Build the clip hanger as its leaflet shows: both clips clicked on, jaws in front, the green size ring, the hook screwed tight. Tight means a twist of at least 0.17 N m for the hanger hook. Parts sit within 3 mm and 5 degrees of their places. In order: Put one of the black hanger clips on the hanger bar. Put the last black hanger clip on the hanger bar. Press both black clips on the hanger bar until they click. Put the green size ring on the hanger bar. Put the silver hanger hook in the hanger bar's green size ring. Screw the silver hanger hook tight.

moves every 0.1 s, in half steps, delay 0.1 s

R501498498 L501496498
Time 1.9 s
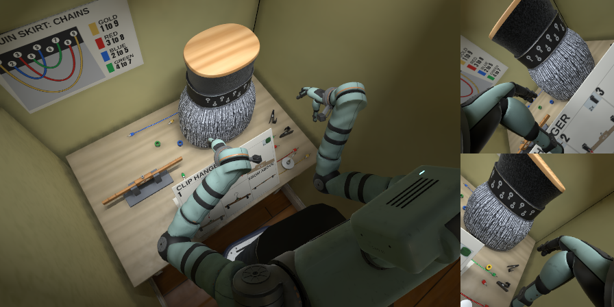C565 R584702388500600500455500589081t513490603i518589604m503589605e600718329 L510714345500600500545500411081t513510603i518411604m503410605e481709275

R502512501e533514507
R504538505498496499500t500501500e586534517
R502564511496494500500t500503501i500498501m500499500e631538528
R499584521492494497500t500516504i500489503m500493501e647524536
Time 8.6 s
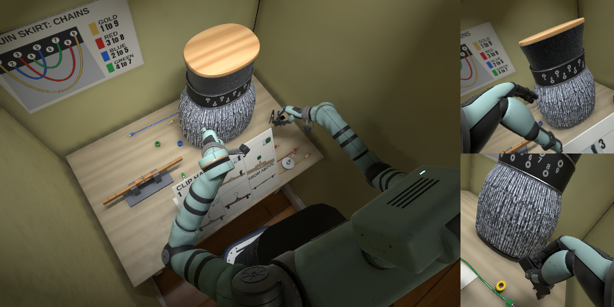C565 R574756406458590485437483576007t513530605i516549605m504549605e650723336 L509703354534588533559507419080t513506605i518414605m503413605e484714269

R452406472471496553500e484504499 L524464525533492471500t500498500i500502500m500502500
R458400480468498551500e479502503 L525456528535496468500t500498499i500501499m500504500
R464396486465500549500 L526448530536500466500m500504500
R469394490461502546500t500521491 L526440533537502464500t500498500i500501499m500504500
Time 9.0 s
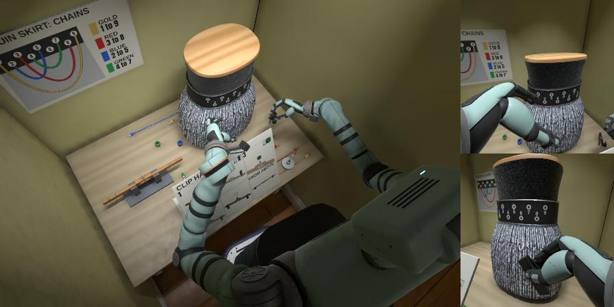C565 R563735401429562467444478580007t513530605i516549605m504549605e647724336 L515694361551567554565512425069t513501605i518420607m503417605e491720269

R473392495461502544500 L524436537535504463500t500497500i500504499m500504500
R474392500463500540500 L518434540533508462500t500496500i500503498m500504500
R473394502464500539500 L510432540532510461500i500492498m500505500
R470394502464502539500 L503434540530510460500t500497500i500488498m500505500
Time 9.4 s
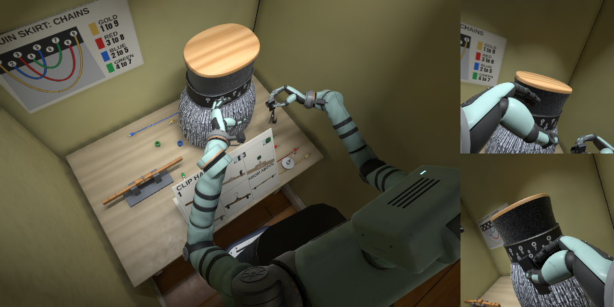C565 R557711400414526455450485586007t512530605i516549605m504549606e644722339 L520679370568535564565512425061t513497605i517425606m503422606e497722273

R466394502468502536500e458496511 L493440541527512458500t500496500m500505500
R463394503470502536500 L486444541522514457500m500505500e486480526
R460394503473502535500 L480444539521514456500t500497500m500504500e478474527
R457396501476500534500 L474448538520514458500t500497500i500505502m500501500e489474529
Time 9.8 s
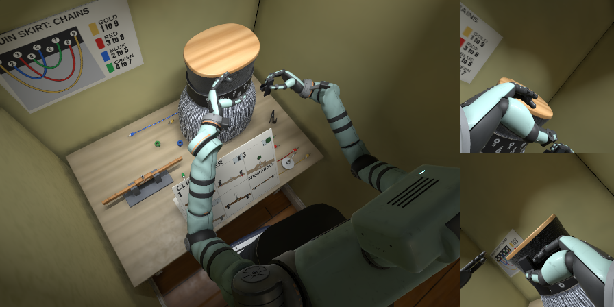C565 R549687401412490454454494589007t512530605i516549605m504549606e636721342 L518665380580500560560507420060t513493605i517413605m503428606e498719279

R456398498478502535500 L475454536516514460500t501485499i500514502m500505499e494476532
R454398497478502535500e450482516 L476458534515514462500t500500499i500503500m500501500e497476534
R454398494479502534500e457474523 L478460531514512464500t500502500i500504499
R457398494479502534500e462468526 L485462528511510467500i500506499
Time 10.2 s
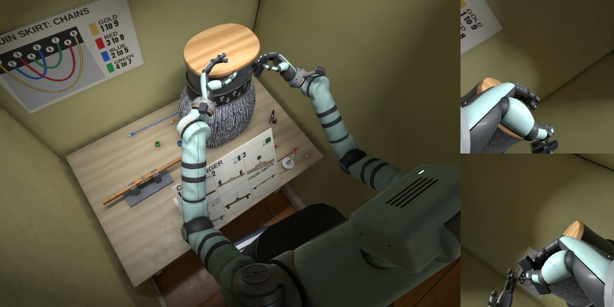C565 R539663402418460459456498590007t512530605i516549605m504549606e625717346 L512655388581468549552500414048t513487604i517421606m503431605e496713286

R460404492479502534500e467468526 L496470521509510475500i500510499
R464414489481502530500e469470523 L506476513505508482500t500488499i500504501m500504499e503486518
R473432487485502524500e474474519 L511482505502504489500t501473494i500511500m500509498e493488507
R482448487488502519500e483478515 L514486500502500497500t500502500i500502500m500499500e493492503
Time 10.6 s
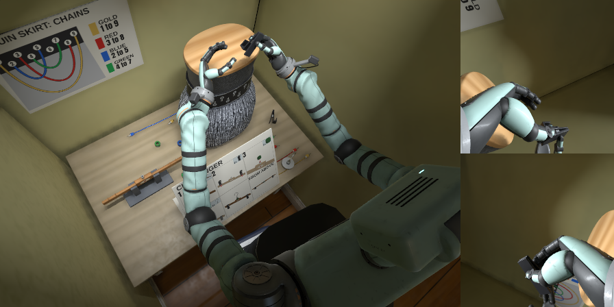C565 R530643401430436467457501590007t512530605i516548605m504549606e618710352 L512649392577452541545496411041t513484604i517429606m504433605e497709292

R492470490494502510500e490488508 L511492498501500498500e496496502
Re494496501
hold
hold
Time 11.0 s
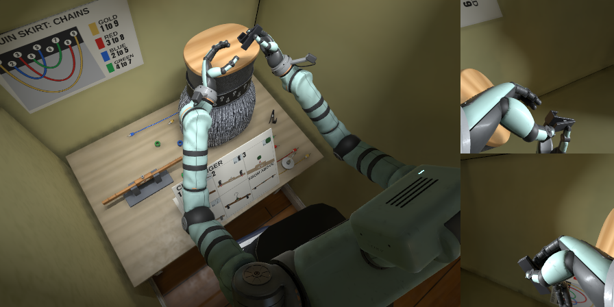C565 R528638400434431470457502590007t512530605i516548605m504549606e616707354 L513648392577451541545496411045t513489605i517431606m503431605e496709292

hold
hold
L502494497
R503496495 L503492495
hold
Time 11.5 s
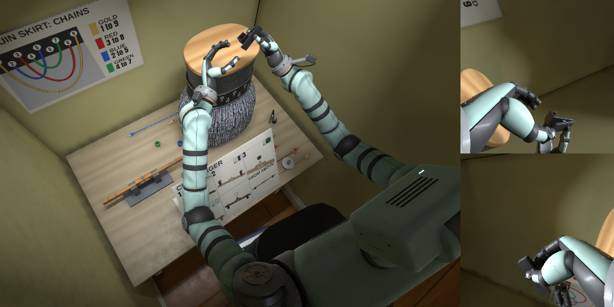C565 R529638400434431470457502590007t512530605i516548605m504549606e616707354 L513647392577451541545495411046t513490605i517431606m503431605e496708292

hold
R500494496 L512492507506502502500
L524488518510504504500e511486524
Ri501488496 L529484518e499480521
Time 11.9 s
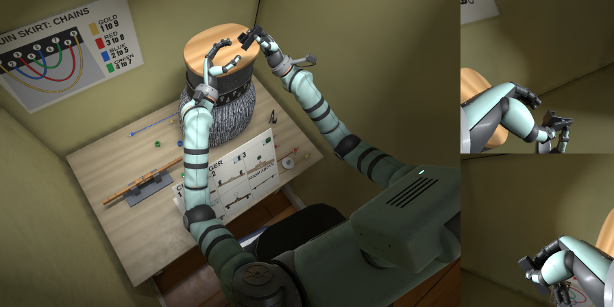C565 R528638399434431470457502590007t512530605i516548605m504549606e617707354 L515646393578450539544499410046t513490605i517431606m503431605e497708293

L527482513502502501500e495480516
L525482506
L519486503
Ri500489496 L513488501
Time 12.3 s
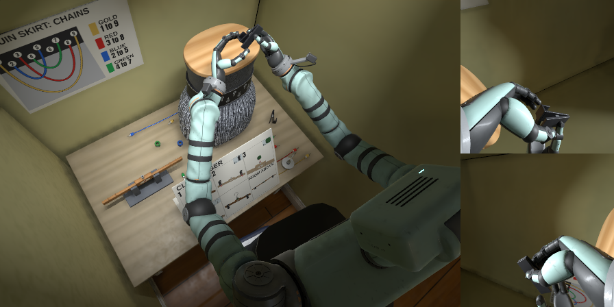C565 R529638400434431470457502590007t512530605i518548605m504549606e617707354 L520644397579450537543500410047t513490605i517431606m503431605e497704296

hold
hold
Rt502521491i499491496m500490495
L502496497t500494500i500505500m500505500
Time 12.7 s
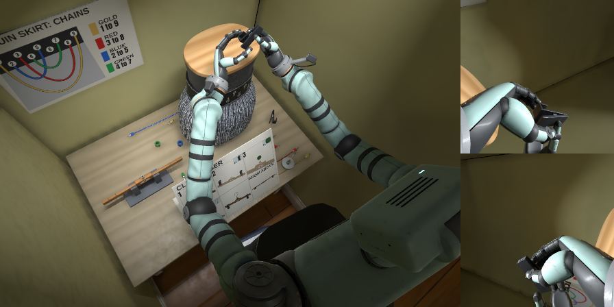C565 R529638399434431471457502590007t512530605i519548605m504550606e617707354 L521643397579450537543500410047t513490605i517431606m503431605e497704297

hold
Lt500494500i500505500m500505500
Lt500495500i500506500m500505500
R502496497 Lt500496500i500506500m500505500
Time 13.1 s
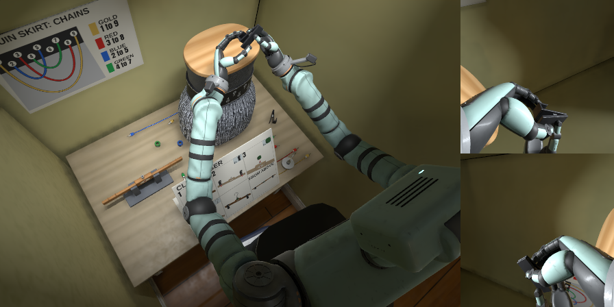C565 R529638399434431470457502590007t512530604i519549605m504550606e617707354 L521643397579450537543500410037t513485605i517436606m503435605e497704297

Lt500496500i500506500m500505500
Lt500496500i500501500m500501500
Lt500499499i500503499
Lt500492498i500508498m500503499
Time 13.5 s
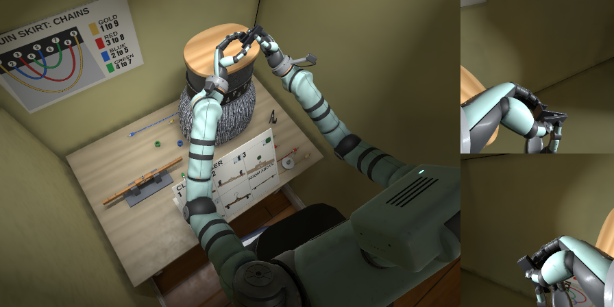C565 R529638399434431470457502590007t513530604i519549605m504549606e617707354 L521643397579450537543500410029t513481605i517440606m503439606e497704297

Lt501485496i500513497m500507498
Lt501480495i500515496m500508498
Lm500507498
Rt501511497i499495499m500495498 Lt502480494i499515496m500507498
Rt501500500i500500501m500499500
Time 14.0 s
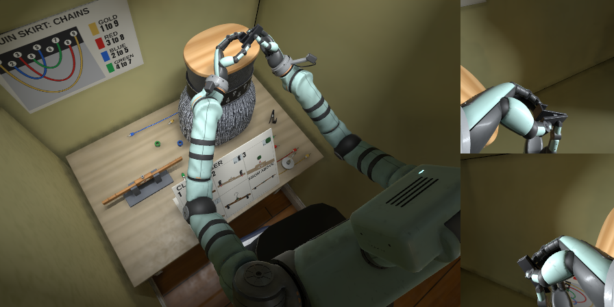C565 R529638399434431470457502590007t513530604i519549605m504549606e617707354 L521643397579450537543500410026t513479604i518441605m503440605e497703297

Rt500499500i500501500m500501500
Rt500499499i500502499m500502499
Rt500499499i500502499m500502499
Rt500498500i500503500m500503500
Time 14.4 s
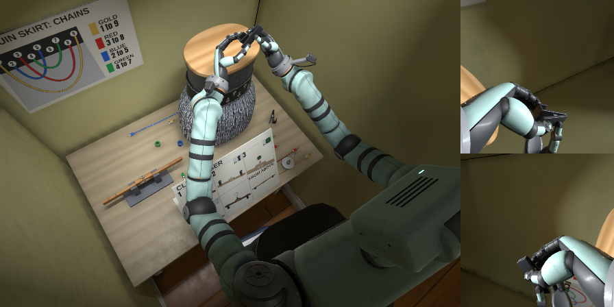C565 R529638400434431471457502590011t513527605i519550605m504551606e617707354 L521643397579450537543500410026t513479604i517441606m503440605e497704297

Rt500492500i500508500m500508500
Rt500492500i500508500m500508500
Ri499506500
hold
